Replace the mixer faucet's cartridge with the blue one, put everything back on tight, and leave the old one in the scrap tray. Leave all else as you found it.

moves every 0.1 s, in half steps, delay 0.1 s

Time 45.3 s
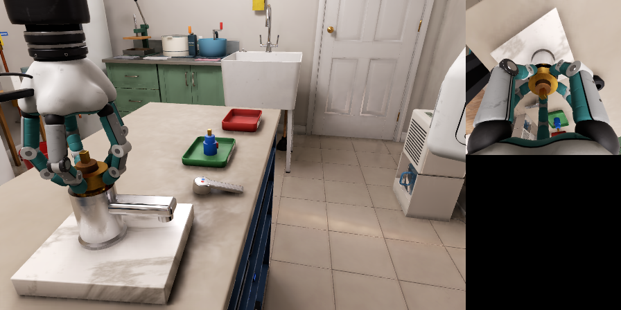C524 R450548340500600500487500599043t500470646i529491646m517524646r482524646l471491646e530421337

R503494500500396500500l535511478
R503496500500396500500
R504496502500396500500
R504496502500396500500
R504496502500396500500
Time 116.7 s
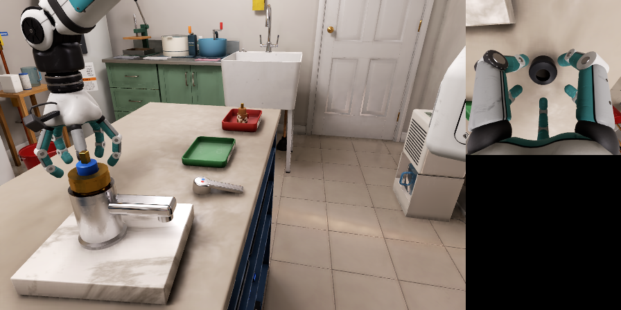C524 R424568388500600500453500588085t500449646i548484646m530541646r470541646l452485646e512462360

R504532499
R502534499t500504500i495501500m497496500r503496500l504501500
R503530500t500504500i495501500m497496500r503496500l504501500
R503520500t500504500i495501500m497496500r503496500l504501500
R504510499t500504500i496501500m497496500r503496500l504501500
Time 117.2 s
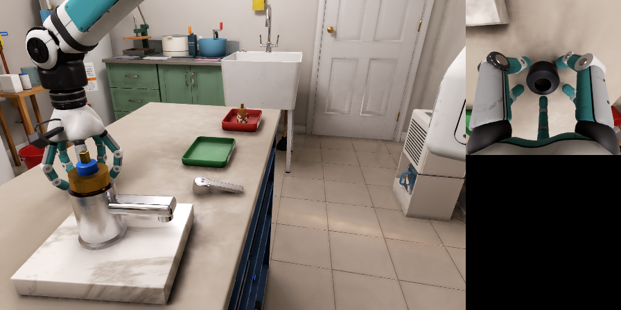C524 R424576388501600500453500588075t500454646i543486646m527537646r474537646l456486646e511468361

Rt500504500i496501500m497496500r503496500l504501500
R503496500t500504500i496501500m497496500r503496500l504501500
Rt500504500i496502500r503496500
Rt500504500i496502500m497496500r503496500l504501500
Rt500504500i496502500r503496500
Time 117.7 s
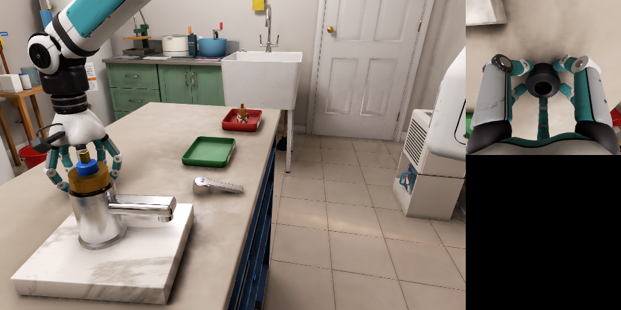C524 R424577388500600500453500588061t500460646i537488646m522531646r478531646l462487646e511468361

Rt500504500i496501500m497497500r503496500l503501500
Rt500499500i500499500m500501500r500501500l503501501
Rm501500500l503501501
Rt500501499i498500499m500499499r501498499l500501500
R503490500t500512496i484505494m491487494r510486494l513505494
R503478500t500522492i471510487m482476487r518475486l526509487
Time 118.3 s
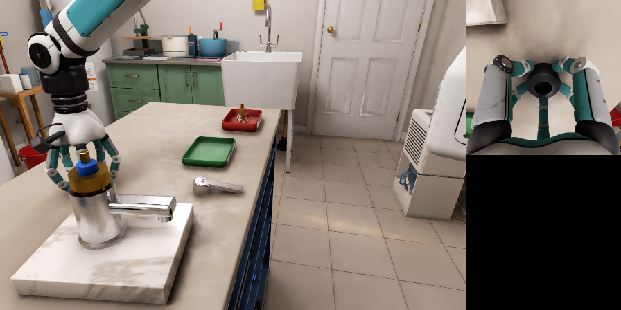C524 R424577388500600500453500588058t500462646i536488647m522530647r479530647l465488647e511468361

R503460500t500527488i464512480m478470480r522469479l535511480
R504450499r522470479l533510481
R502448499
R504458499l533510482
R503474500
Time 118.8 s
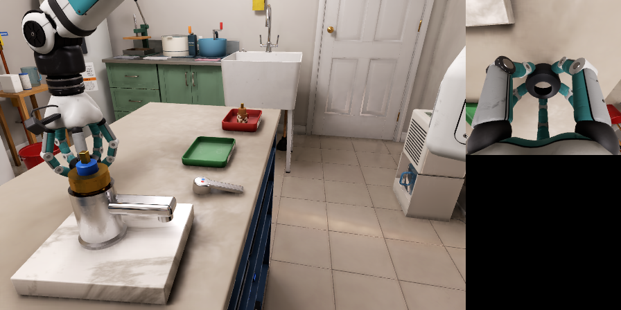C524 R424568388500600500453500588052t500464646i533489646m520527645r480527646l467489645e512461360

hold
hold
hold
R503484498500490500500
R507468495500478500500
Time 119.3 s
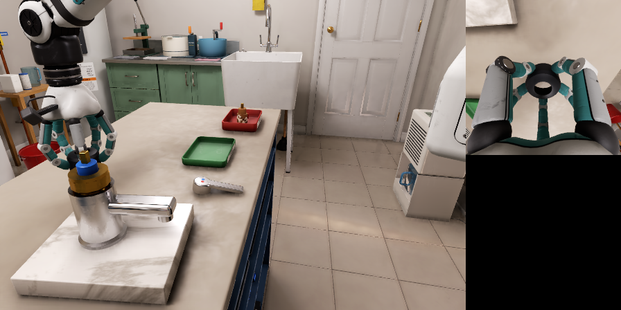C524 R424565388500600500453500588052t500464646i533489646m520527645r480527646l467489645e513460360

R512448486501468502500
R518432473500464500500t500526487i465510480m480471481r523472479
R525424456500462500500
R533426443500462500500
R542432434500464500500
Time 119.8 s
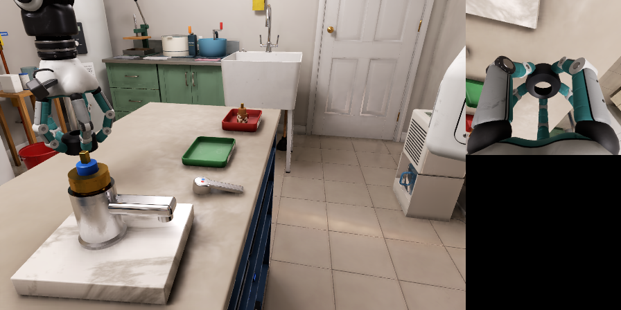C524 R427551382500600500430500572052t500465646i533489646m520527645r480527646l467490645e517446357

R544442427499464498500
R546450423499462498500
R547454421499462498500
R547460418500464500500
R547466418500464500500
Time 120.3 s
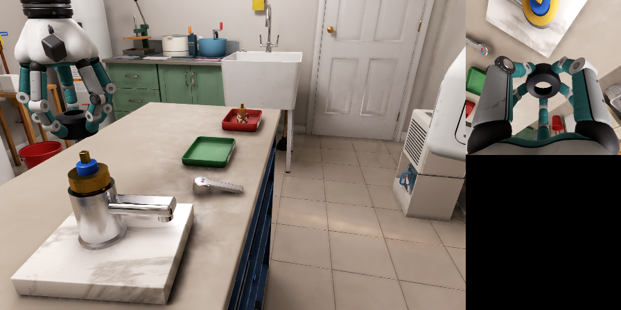C524 R438536362500600500410500543052t500465646i533489646m520527645r481527646l467490645e527425347

R549474420499462498500
R544484427499462498500
R534496444499468498500
R522506465499474498500
R511508485500484500500i465511480l532509483
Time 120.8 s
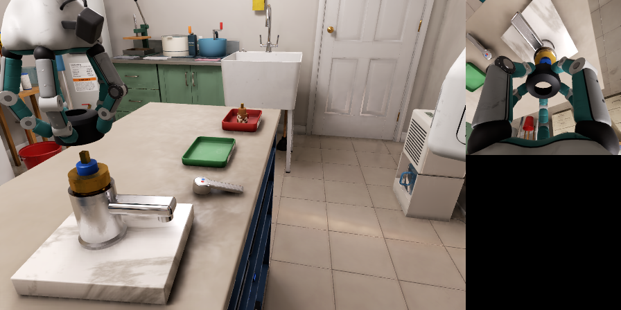C524 R449531342500600501401500510052t500465646i533489646m520527645r481527646l467490645e536415338

R505504497498492501500
hold
hold
hold
R503506500
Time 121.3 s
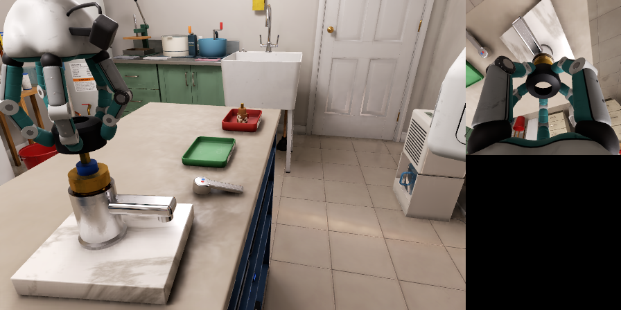C524 R450533340500600500400500502052t500465646i533489646m520527645r481527646l467490645e537415337

R503516500
R503528500
R502536499
R503538500
R503536500
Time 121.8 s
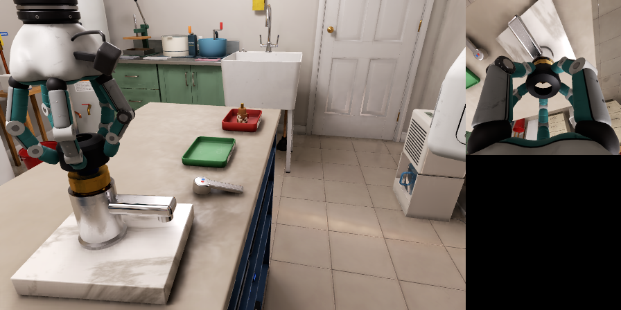C524 R450540340500600500400500502052t500465646i533489646m520527645r481527646l467490645e534417337

R503530500
R504528499l532508483
R504526499
R504520499
R504512499
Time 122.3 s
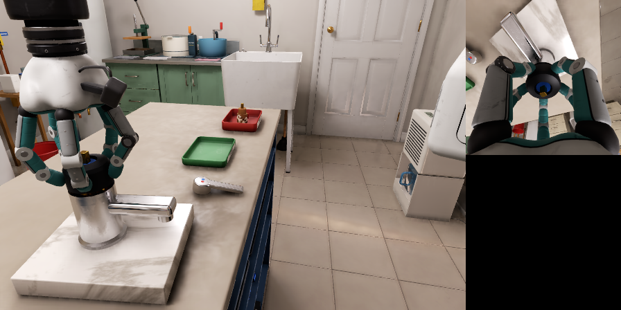C524 R450547340500600500400500502052t500465646i533489646m520527645r480527646l467490645e530421337

hold
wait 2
Rt500514495i481506492m489484493r513484492l517504494
R504502499500498500500t500501500i499500500m500499500r500499500l501500500
Rt500499500i501500500m500501500r500501500l499500500
hold
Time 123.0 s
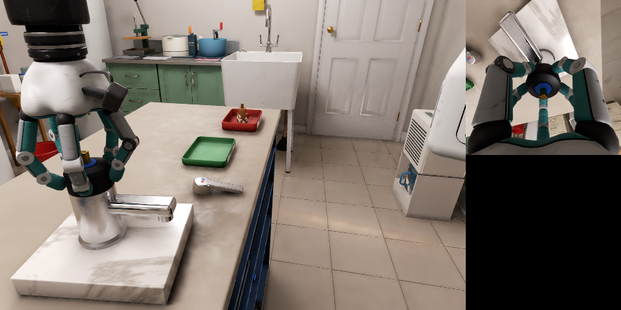C524 R450548340500600500400500502055t500463646i535489646m521528646r479528646l466489646e530421337

Rt500499500m500500499r500500499
Ri500499500l500499500
R503498500t500497500i503499500m502502500r499502500l497499500
R503494500t500497500r499502500
R503482500m502502500r499502500
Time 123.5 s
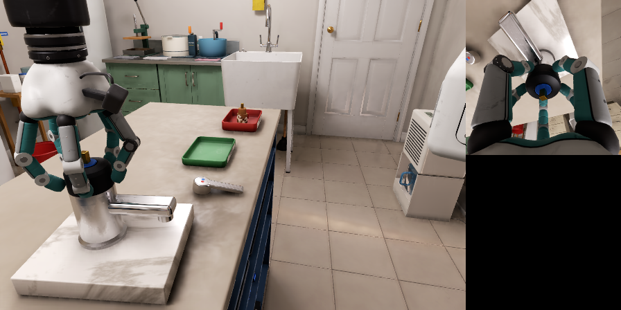C524 R450548340500600500400500501059t500461646i537488646m522530646r478530646l464489646e530421337

R503466500i502499500m502502500r498502500
R504448499r498503500l499499500
R504436499m501502501l498499501
R505432504500498500500t500499501r499502501
R511438512500494500500
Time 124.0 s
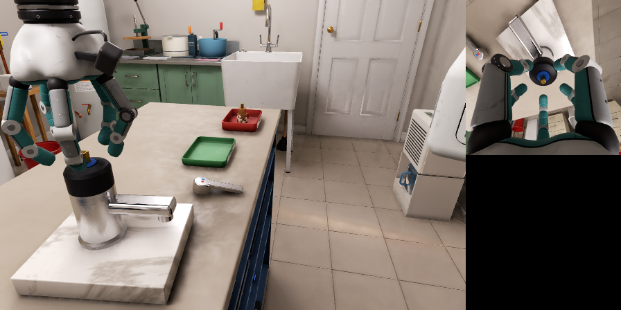C524 R450537340500600500400500501065t500459646i539487646m524533646r476533646l461488646e534417337

R529464534501490502500i501500500
R547494557500486503500
R559518574501482504500
R561534577501478504500
R560544575502476503500
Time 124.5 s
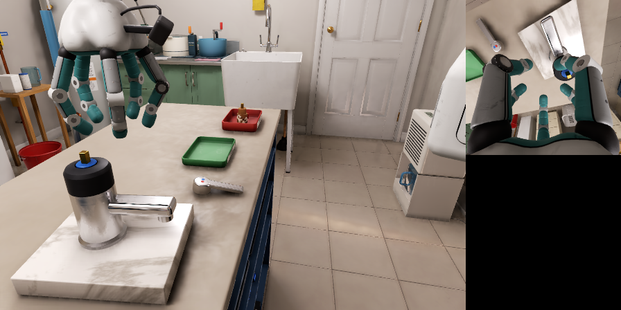C524 R460533353497600500401497488067t500458647i540487646m524534647r476534647l460487647e543410341

R559550574502476503500
R557556570502478503500
R555560569502478503500
R552566564502478503500
R549572559503478505500
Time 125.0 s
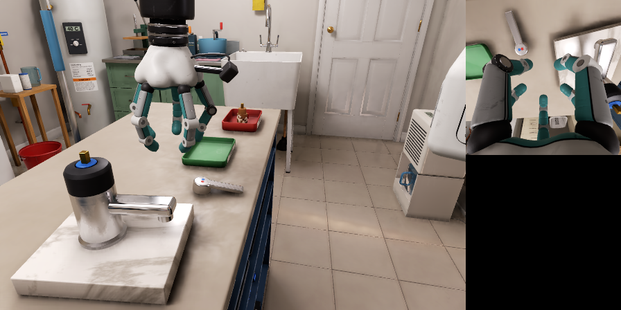C524 R475549372494600500406494467067t500458647i540487646m524534647r476534647l460487647e544410350

R540576550503478505500
R533574540503478505500
R522562524502480503500
R512544511502484503500
R504524502502490503500
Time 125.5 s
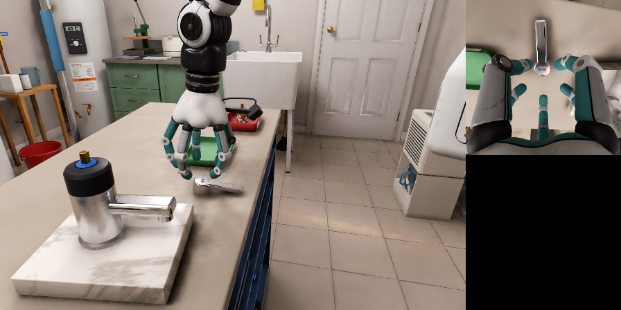C524 R483568383490600500414492449067t500458647i540487646m524534647r476534647l460487647e538418360

R503508500501494502500
R503500500
hold
hold
R504506499500502500500t500503500i499500501m499499500r501498500l502500500
R506516501t500506500i496501501m497496500r503495500l505501500
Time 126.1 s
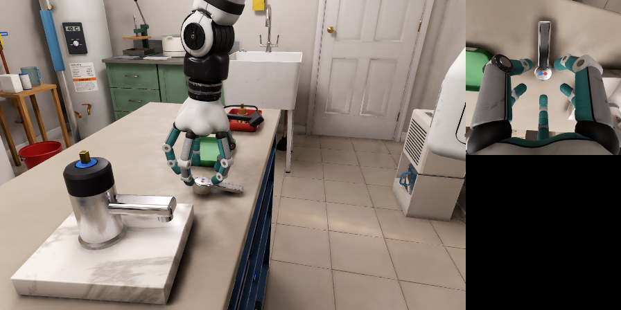C524 R483570383489599501416491446067t500458647i540487646m524534647r476534647l460487647e537420361

R506526501500502500500i496502500
R504530502t500506500i494502500m497496500r503495500l505502500
R503526500t500506500i494502500m497496500r503495500l505502500
R503518500t500506500i495502500m497496500r503496500l505502500
R502508499t500506500i494502500m497496500r504496500l505502500
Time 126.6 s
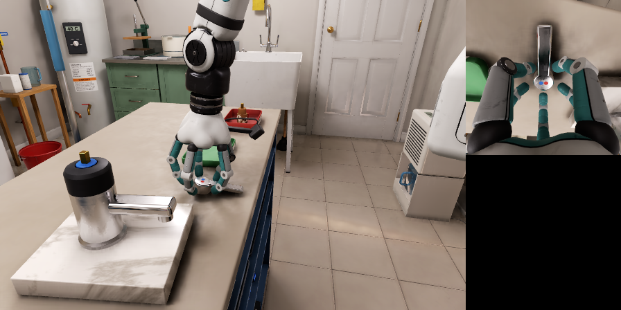C524 R483577383490599501416492447053t500466647i534489647m521529647r479528647l466489647e533424363

Rt500506500i494502500m497496500r504496500l505502500
R503498500t500506500i494502500m497496500r503495500l505502500
Rt500506500i494502500m497496500r503495500l505502500
Rt500501500i499500500m497496500r503495500l505502500
Rt500499499i500499499m497496500r502497500l505501500
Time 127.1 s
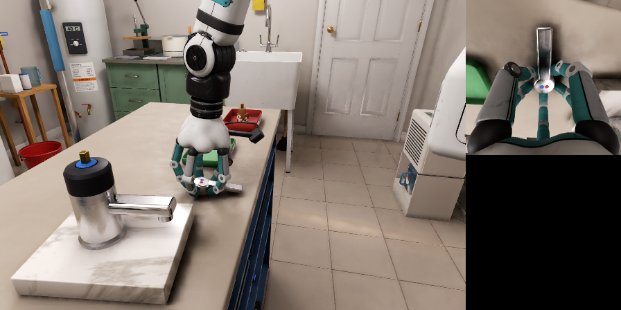C524 R483578383490599501416492447038t500475647i528492647m517523647r484522647l473492647e533425363

Rm497495500r501499499l506501500
Rm500500499l506501500
Rt500508497i490503496m494492496r507491495l509503496
R503496500t500522489i471509484m483477483r518476483l526509482
R503490500t500532479i457513468m474465467r526465467l539514465
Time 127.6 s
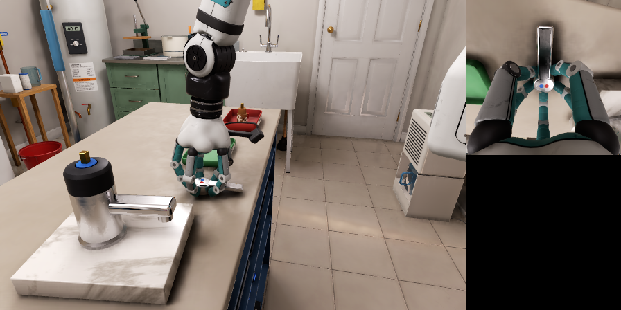C524 R483578383489599501416492447035t500474647i528491647m515520647r485520647l479492648e533425363

R503478500t500534476i456513464m472464461r527463462l542515460
R503462500l541513461
R501448502i458512465l541512462
R503450500
R503458500m472465461
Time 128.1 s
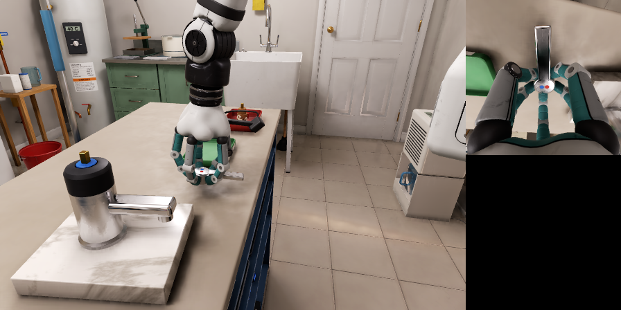C524 R483571383489599501416491447029t500477645i524493645m515518645r487517645l481494645e537420362

R502476499
R500490500
hold
hold
R503484500499502498500
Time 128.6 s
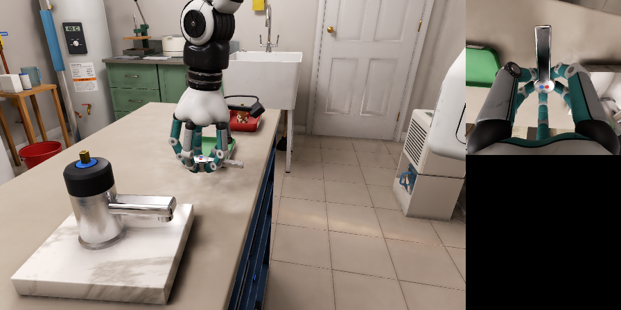C524 R483566383489599501416492447029t500477645i524493645m514518645r487517645l481494645e539417360

R500466497
R495442489500504497500
R488424479499504496500
R474416467499504496500i458512466m471465462r527465462
R465418454499504496500
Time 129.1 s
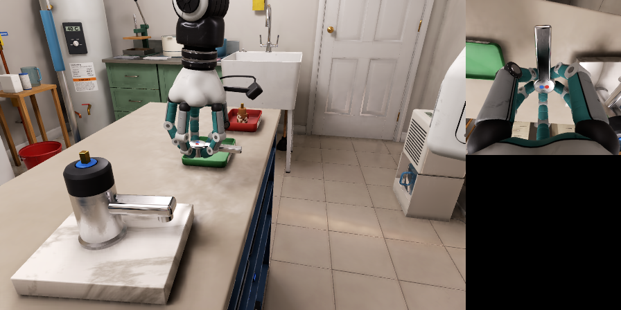C524 R482555381492600501414493449029t500477645i524493645m514518645r487517645l481494645e545411356

R456426441499504496500
R450434435498504497500
R446444430498504497500
R444452427498504497500
R443462423499504496500
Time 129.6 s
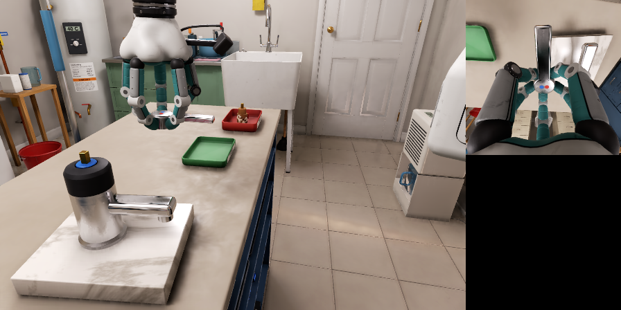C524 R469536365495600500412496453029t500477645i524493645m514518645r487517645l481494645e548407346

R442470421499504496500
R442484424498504497500
R446498430498504497500
R464514449498504497500
R480522472i458511466m470466461r528466462
